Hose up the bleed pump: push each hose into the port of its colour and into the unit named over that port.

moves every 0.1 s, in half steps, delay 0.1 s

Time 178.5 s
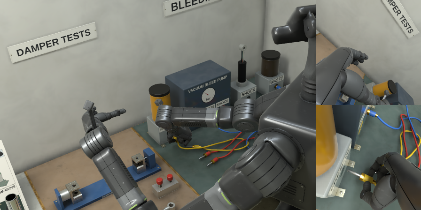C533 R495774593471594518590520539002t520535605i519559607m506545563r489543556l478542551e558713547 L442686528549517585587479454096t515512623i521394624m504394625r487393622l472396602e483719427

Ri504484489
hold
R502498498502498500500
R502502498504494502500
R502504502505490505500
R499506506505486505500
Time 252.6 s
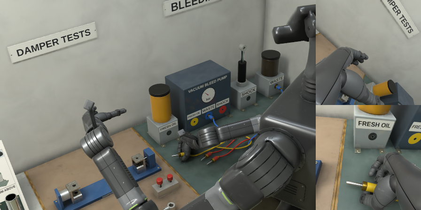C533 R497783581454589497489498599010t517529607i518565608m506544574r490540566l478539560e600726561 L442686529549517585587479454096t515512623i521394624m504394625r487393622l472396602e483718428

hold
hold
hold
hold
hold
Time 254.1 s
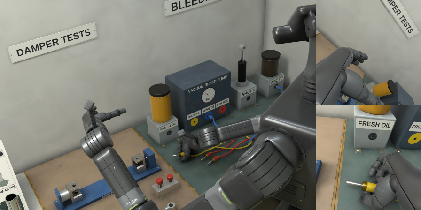C533 R497783581454589497489498599010t517529606i518565608m506544574r490540566l478539560e600726561 L442686529549517585587479454096t515512623i521394624m504394625r487393622l472396602e483718428

hold
hold
Rt499499500
hold
hold
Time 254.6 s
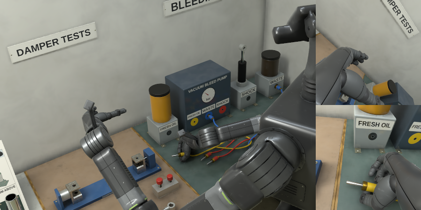C533 R497783581454589497489498599010t517529606i518565608m506544574r490540566l478539560e600726561 L442686529549517585587479454096t515512623i521394624m504394625r487393622l472396602e483718428

hold
hold
hold
Rt499499500
hold
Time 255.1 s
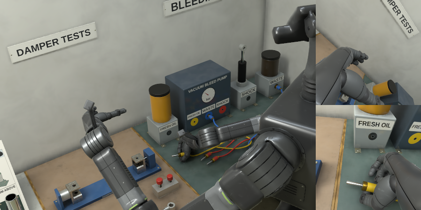C533 R497783581454589497489498599010t517529606i518565608m506544574r490540566l478539560e600726561 L442686529549517585587479454096t515512623i521394624m504394625r487393622l472396602e483718428

hold
hold
hold
hold
hold
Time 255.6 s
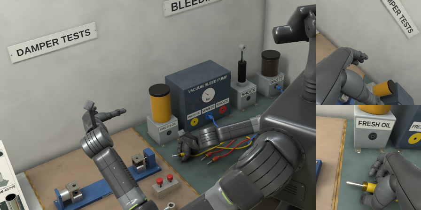C533 R497783581454589497489498599010t517529606i518565608m506544574r490540566l478539560e600726561 L442686529549517585587479454096t515512623i521394624m504394625r487393622l472396602e483718428

hold
Rt500499500
hold
hold
hold
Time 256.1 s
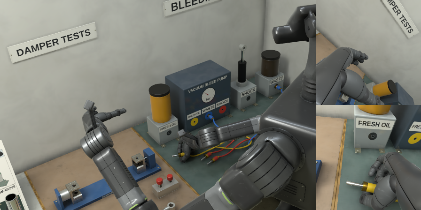C533 R497783581454589497489498599011t517529605i518565608m506544574r490540566l478539560e600726561 L442686529549517585587479454096t515512623i521394624m504394625r487393622l472396602e483718428

hold
hold
hold
hold
Rt500499500
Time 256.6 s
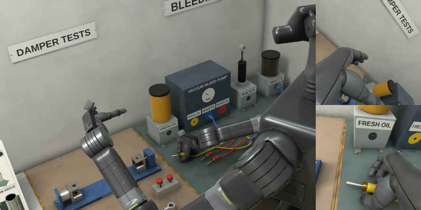C533 R497783581454589497489498599011t517529605i518565608m506544574r490540566l478539560e600726561 L442686529549517585587479454096t515512623i521394624m504394625r487393622l472396602e483718428

hold
hold
hold
hold
hold
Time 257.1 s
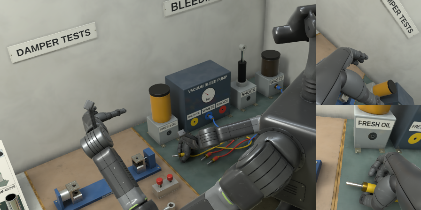C533 R497783581454589497489498599011t517528605i518565608m506544574r490540566l478539560e600726561 L442686529549517585587479454096t515512623i521394624m504394625r487393622l472396602e483718428

Rt500499500
hold
hold
hold
hold
